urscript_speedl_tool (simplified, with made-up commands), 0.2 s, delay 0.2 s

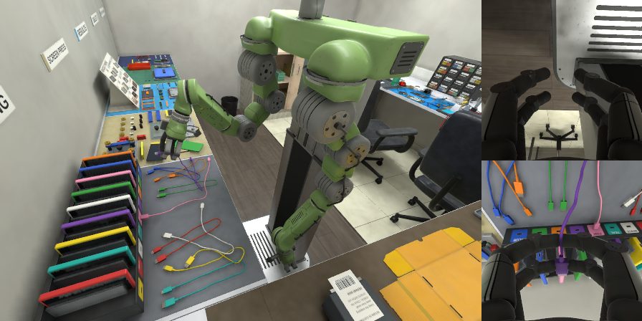R -255 504 629, -38 88 -28, 40 -11 -91, 0, tips 19 -7 129, 18 3 129, -18 13 129, -18 -14 129. L 266 1033 505, 25 96 9, -35 0 94, 30, tips 18 23 147, 18 -23 147, -18 -23 147, -18 23 147. Base. Camera 1495, 3 63 78, 100 -4 0

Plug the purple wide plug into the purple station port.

right: speedl(in_tool([0.011, 0.103, 0.250, 0.16, 0.45, 0.05]), a=5)
right: rq_move(255)
right: set_thumb([0.000, 0.000, 0.000])
right: set_index([0.000, 0.000, 0.000])
right: set_middle([0.000, 0.000, 0.000])
right: set_ring([0.000, 0.000, 0.000])
left: speedl(in_tool([0.000, 0.000, 0.000, 0.00, 0.00, 0.00]), a=5)
left: rq_move(194)
left: set_thumb([0.000, 0.000, 0.000])
left: set_index([0.000, 0.000, 0.000])
left: set_middle([0.000, 0.000, 0.000])
left: set_ring([0.000, 0.000, 0.000])
set_base([0.000, 0.000, 0.00])
